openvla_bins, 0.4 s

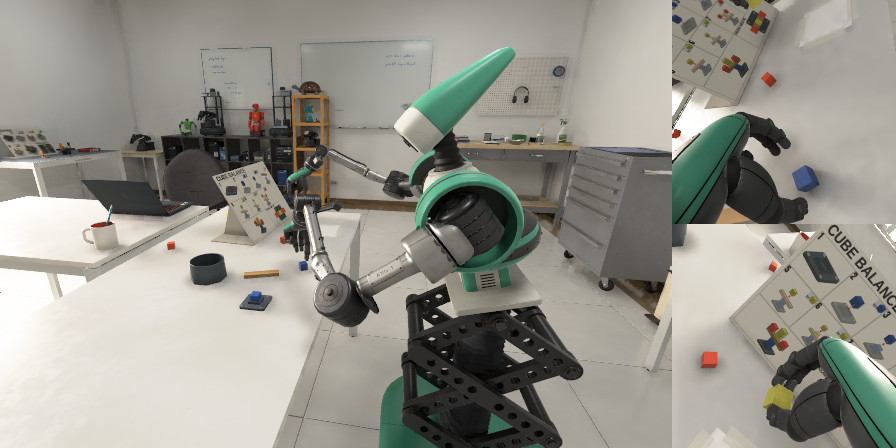R -160 -101 1376, 0 95 32, -100 2 -6, 20, tips 15 28 124, 23 62 126, 6 63 125, -10 43 56, -22 42 51. L -108 92 1091, 0 95 32, 42 29 -86, 58, tips 15 -11 125, 24 -84 126, 6 -84 126, -10 -40 66, -22 -39 60. Base. Camera 497, 0 -95 -32

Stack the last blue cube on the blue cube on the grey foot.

128 128 128 128 128 128 12 128 128 128 128 128 128 128 128 128 128 128 128 128 128 128 128 151 136 127 126 129 112 128 124 128 128 134 128 128 133 128 128 128 128 128 128 128 128 128 128
